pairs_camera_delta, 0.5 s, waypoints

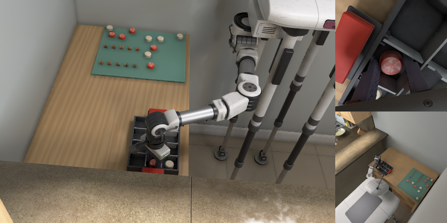R -53 191 1334, -8 67 74, -67 -58 46, 36. Base. Camera 1140, 8 -67 -74

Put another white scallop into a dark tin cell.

position x=+3 y=-46 z=-35 rotation rx=-0.1 ry=+0.0 rz=+0.0
